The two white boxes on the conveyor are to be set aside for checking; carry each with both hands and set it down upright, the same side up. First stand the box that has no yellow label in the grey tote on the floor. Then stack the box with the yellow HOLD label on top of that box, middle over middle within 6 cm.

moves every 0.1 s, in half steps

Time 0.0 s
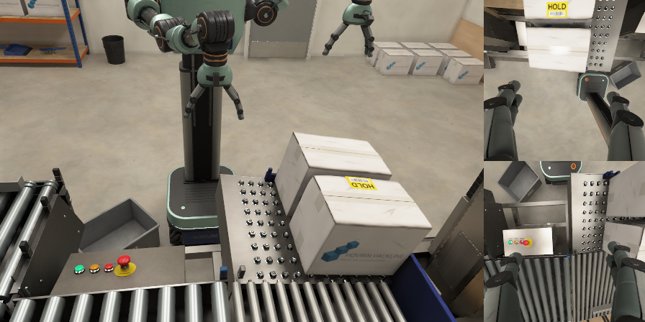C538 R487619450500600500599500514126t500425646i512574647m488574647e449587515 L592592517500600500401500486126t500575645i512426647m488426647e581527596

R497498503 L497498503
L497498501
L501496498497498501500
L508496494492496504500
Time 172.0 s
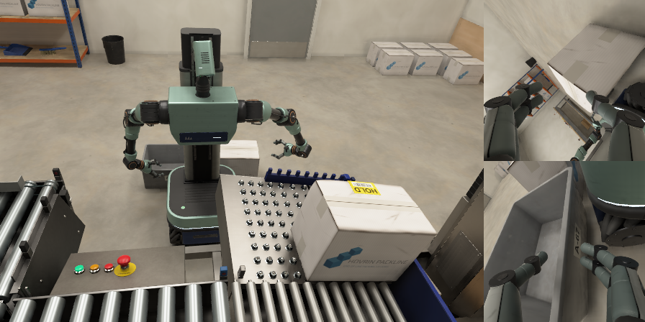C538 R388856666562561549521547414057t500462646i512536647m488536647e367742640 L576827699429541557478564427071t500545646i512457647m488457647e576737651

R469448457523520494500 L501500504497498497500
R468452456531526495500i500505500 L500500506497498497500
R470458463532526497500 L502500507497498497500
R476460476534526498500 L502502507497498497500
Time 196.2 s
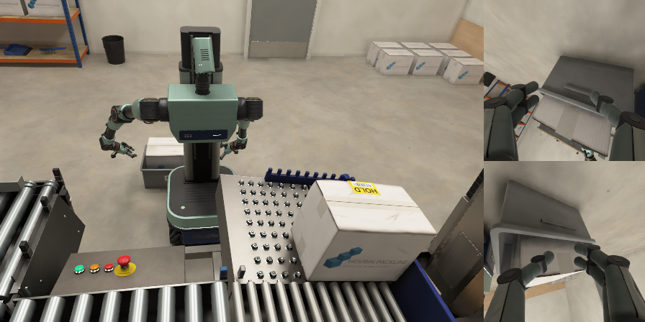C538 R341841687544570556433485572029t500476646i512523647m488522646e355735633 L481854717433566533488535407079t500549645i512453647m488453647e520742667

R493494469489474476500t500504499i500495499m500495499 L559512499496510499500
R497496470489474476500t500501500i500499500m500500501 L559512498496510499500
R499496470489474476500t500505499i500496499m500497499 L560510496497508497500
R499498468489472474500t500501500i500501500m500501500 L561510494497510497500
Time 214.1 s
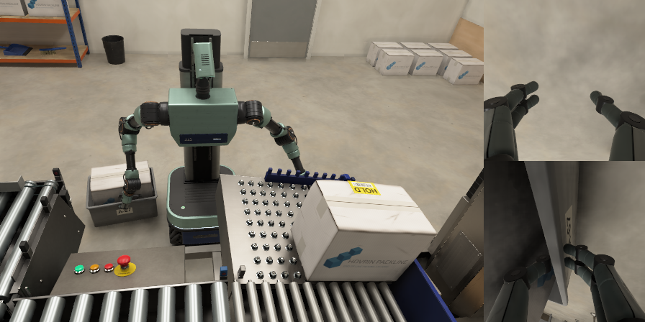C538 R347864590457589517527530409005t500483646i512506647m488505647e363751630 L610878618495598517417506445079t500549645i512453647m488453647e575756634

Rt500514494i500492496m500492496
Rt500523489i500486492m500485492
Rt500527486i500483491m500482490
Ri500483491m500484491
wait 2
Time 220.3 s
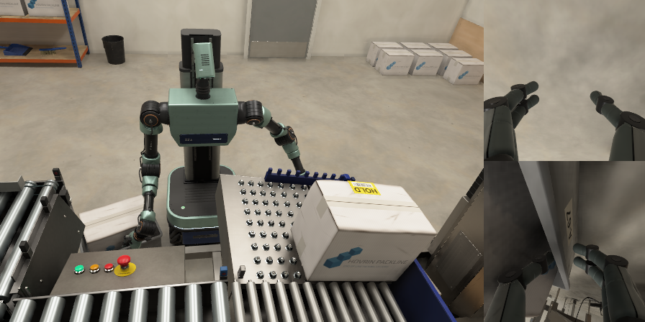C538 R374860509444582504541533415026t500478645i512521647m488521647e399782580 L610878618495598517417506445079t500549645i512453647m488453647e575756634

R505476497
R512448495497500501500
R518420491484496503500
R517402493472494508500
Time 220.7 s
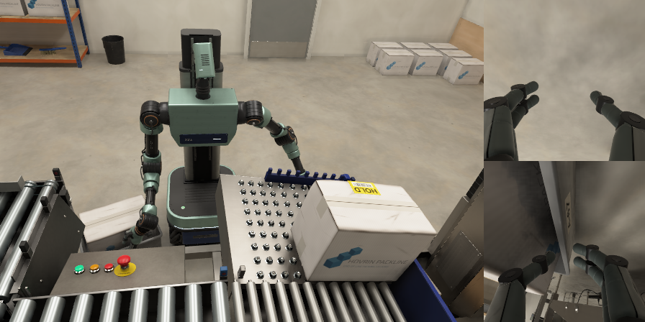C538 R377848508442582497542527414026t500478645i512521647m488521647e400782585 L610878618495598517417506445079t500549645i512453647m488453647e575756634

R510394495463496510500
R501390498461498511500
R484394505460498515500
R469400513463500518500
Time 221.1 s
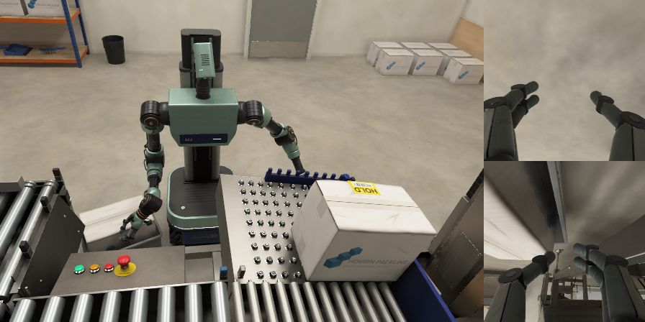C538 R375825508436572474543506410026t500478645i512521647m488521647e401781599 L610878618495598517417506445079t500549645i512453647m488453647e575756634

R446412525469500526500
R429426534475500534500
R420444540486500540500
R420456542496502541500
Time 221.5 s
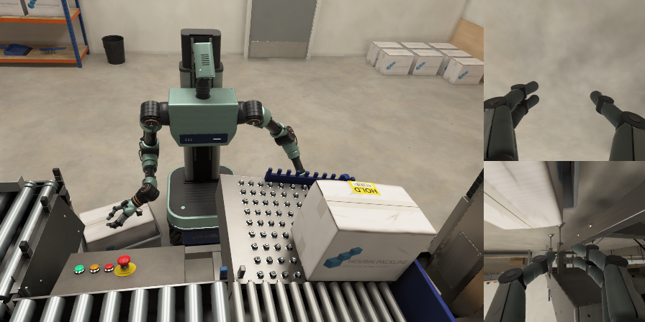C538 R360810515421550465542503409026t500478645i512521647m488521647e392776612 L610878618495598517417506445079t500549645i512453647m488453647e575756634

R419464544501504542500
R424468543504506541500
R429470545508508542500
R434472544510508543500
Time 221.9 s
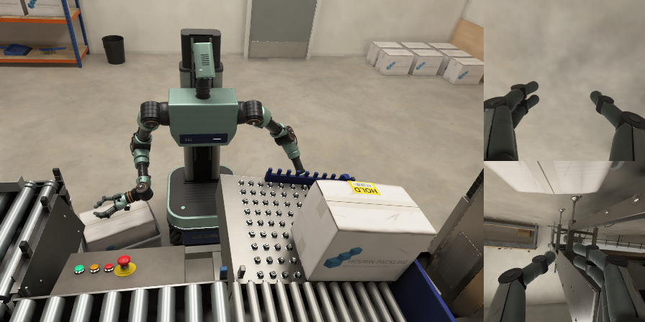C538 R344802525408525470535519408026t500478645i512521647m488521647e380770617 L610878618495598517417506445079t500549645i512453647m488453647e575756634

R440474544510506541500
R444474545511506539500
R446474546513506540500
R451476543515504540500
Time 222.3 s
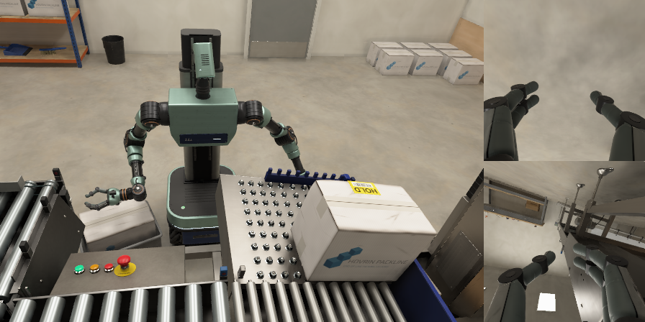C538 R332796534403499475524535409026t500478645i512521647m488521647e371765619 L610878618495598517417506445079t500549645i512453647m488453647e575756634

R457478543515500538500
R459480544518500537500
R462482543520498538500
R467484540520496536500
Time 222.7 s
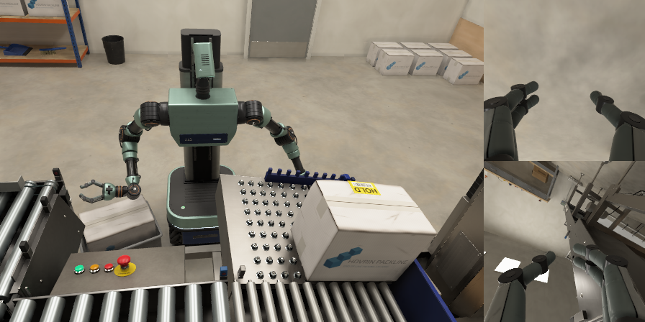C538 R324791543407476471513552416026t500478645i512521647m488521647e364759622 L610878618495598517417506445079t500549645i512453647m488453647e575756634

R472486542523494534500
R474488542525492533500
R477494539526490531500
R480498538527490529500
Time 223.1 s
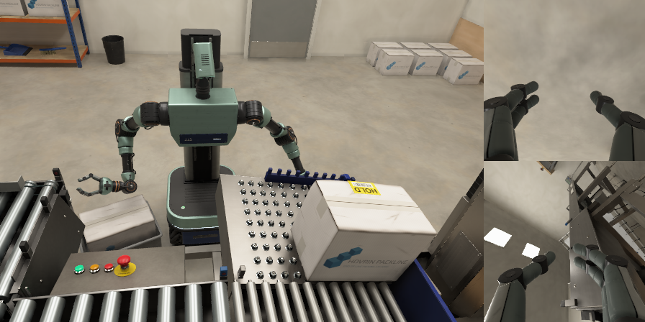C538 R319789552417461460503569428026t500478645i512521647m488521647e360752626 L610878618495598517417506445079t500549645i512453647m488453647e575756634

R484502537527488527500
R487506536528488525500
R491512537530488524500
R492520539533488523500
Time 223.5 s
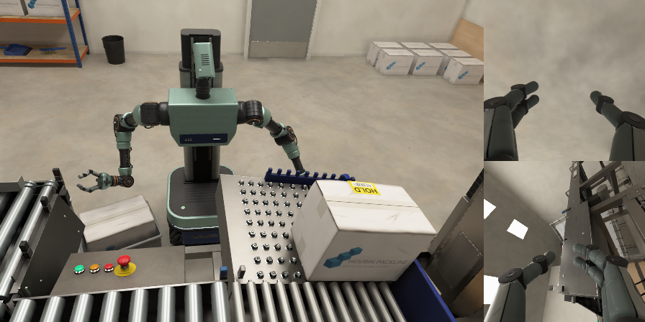C538 R317791559429457443495583444026t500478645i512521647m488521647e358746629 L610878618495598517417506445079t500549645i512453647m488453647e575756634

R496530541534488519500
R501540538535488515500
R505552537538488512500
R511558533540488506500
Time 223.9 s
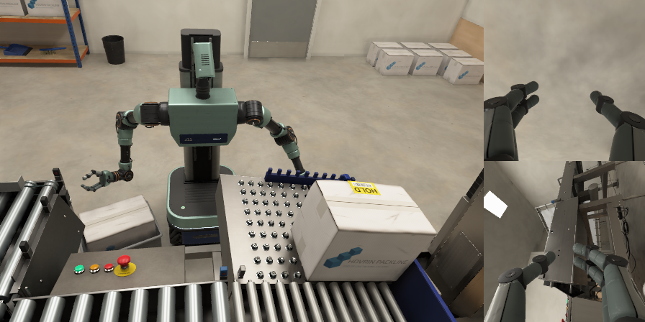C538 R318801567439468427489594467026t500478645i512521647m488521647e360744633 L610878618495598517417506445079t500549645i512453647m488453647e575756634

R515568532540488498500
R517572526540490494500
R520578523539490489500
R524578518538490487500
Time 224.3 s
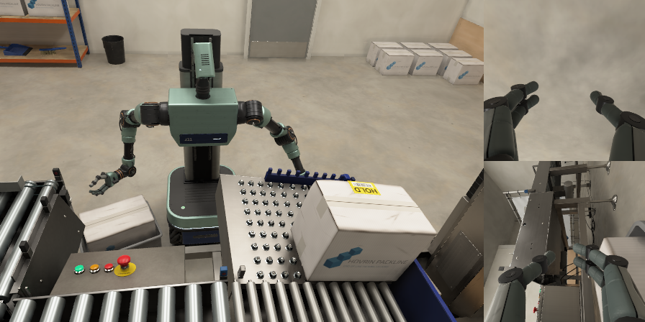C538 R322817572445493417496600495026t500478645i512521647m488521647e364744637 L610878618495598517417506445079t500549645i512453647m488453647e575756634

R527580513537492482500
R529582509538492480500
R532582506536492478500
R532576504534492477500
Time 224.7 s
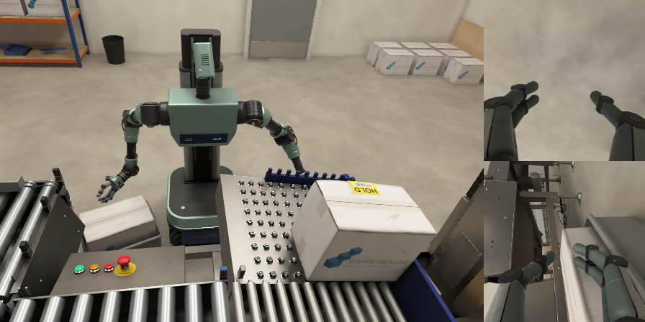C538 R329835574451523416510597521026t500478645i512521647m488521647e366744639 L610878618495598517417506445079t500549645i512453647m488453647e575756634

R531566501530494478500
R525554501524494482500
R519540500519496487500
R515526500513496492500
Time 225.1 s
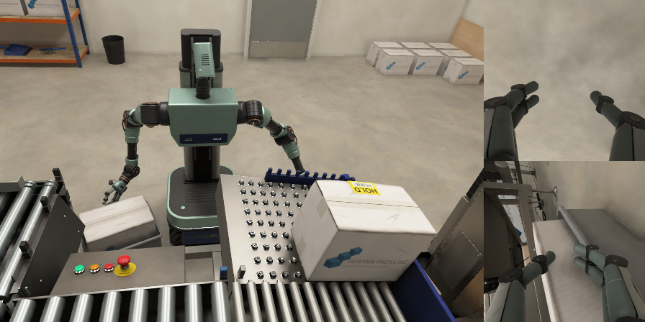C538 R334846575457541420520591536026t500478645i512521647m488521647e367745639 L610878618495598517417506445079t500549645i512453647m488453647e575756634

R508512500508498496500
hold
hold
hold
R505500485
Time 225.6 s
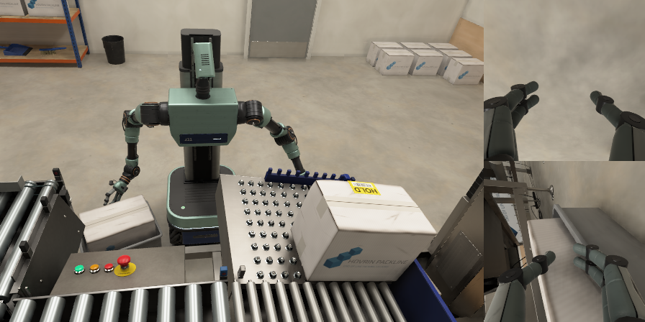C538 R334847575458544420520590539026t500478645i512521647m488521647e367745639 L610878618495598517417506445079t500549645i512453647m488453647e575756634

R513500473501498498500
R518500470
R518498474
R526500470
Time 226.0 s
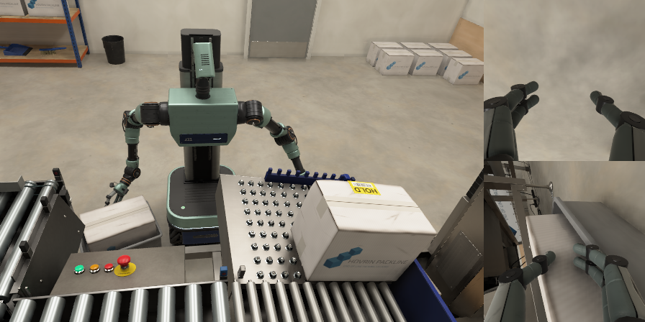C538 R337847570459544420521590539026t500478645i512521647m488521647e367745639 L610878618495598517417506445079t500549645i512453647m488453647e575756634

R528500469
R528500471
R527498473
R522500477
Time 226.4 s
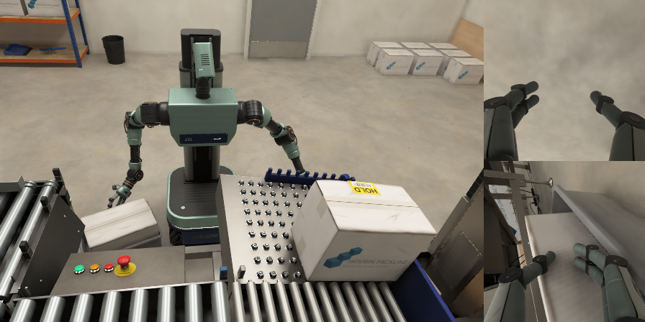C538 R342847565458544421521590539026t500478645i512521647m488521647e369747639 L610878618495598517417506445079t500549645i512453647m488453647e575756634

R517500478t500499501
R510498487
hold
R504500493
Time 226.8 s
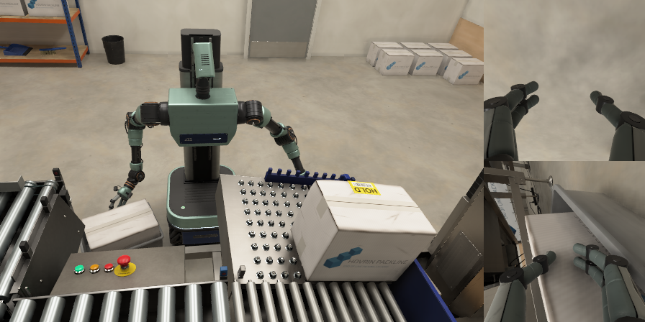C538 R344847563459544420521590539026t500478646i512521647m488521647e370748639 L610878618495598517417506445079t500549645i512453647m488453647e575756634

Rt500498501
R504498495t500495501i500503500m500502500
R495492509t500495500
R485484521t500494500m500502500
R488486519
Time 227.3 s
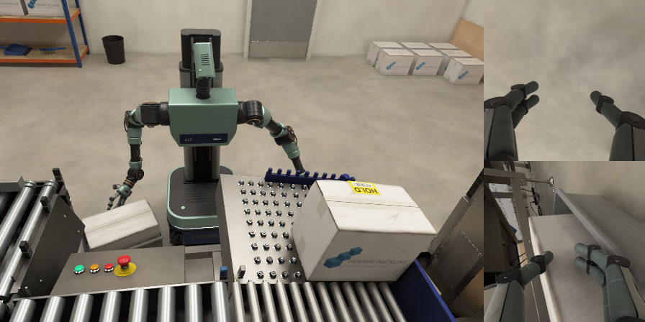C538 R343845566459544420521590539033t500474646i512524647m488523647e369746640 L610878618495598517417506445079t500549645i512453647m488453647e575756634

Rt500499500
Rt500502500 L500498500
hold
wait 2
R500498500 L500496500
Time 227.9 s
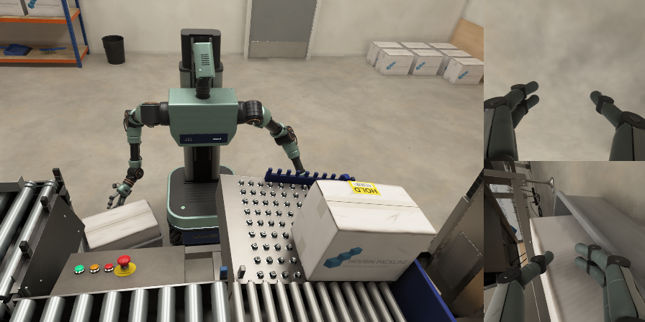C538 R342845567459544420521590539032t500475646i512524647m488524647e368745640 L610878618495598517417506445079t500549645i512453647m488453647e575756634

R500492500e502494501 L500490500e500492500
R498484499e503484499 L500482500e499484497
R498474499e503476499 L500474500e499474497
R501466498e502468501 L500466500e500468500
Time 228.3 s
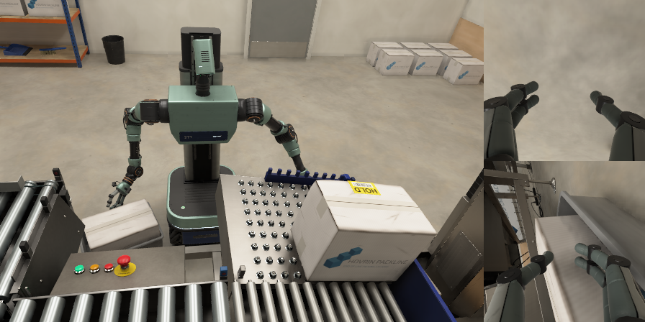C538 R342841567459544420521590539032t500475646i512524647m488524647e368741640 L610874618495598517417506445079t500549645i512453647m488453647e575752634

R500458500e499460502 L500456500e501458503
R500450500e497452501 L500448500e505450506
R500448500e495450503 L500446500e506448508
R500452500e497454501 L500452500e503452503
